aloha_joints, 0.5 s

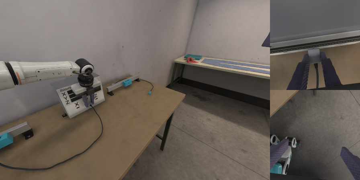R joints 151 0 127 44 26 115 142, 428 -410 415, 0 0 -100, 0 -100 0, 128. L joints 109 29 -116 70 -87 78 -93, 627 283 59, 21 23 -95, 74 -67 0, 27. Torso joints 292. Base. Head 0 31. Camera 160 0 435, 86 0 -51, 0 -100 0
[1.896, 0.510, -2.031, 1.216, -1.525, 1.368, -1.631, 0.21, 2.628, -0.005, 2.212, 0.770, 0.453, 2.006, 2.484, 1.00, 0.292, 0.000, 0.000, 0.000, 0.000, 0.539]

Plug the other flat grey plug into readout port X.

[1.909, 0.511, -2.027, 1.228, -1.518, 1.382, -1.625, 0.36, 2.629, -0.006, 2.212, 0.771, 0.453, 2.006, 2.483, 1.00, 0.292, 0.000, 0.000, 0.000, 0.000, 0.539]
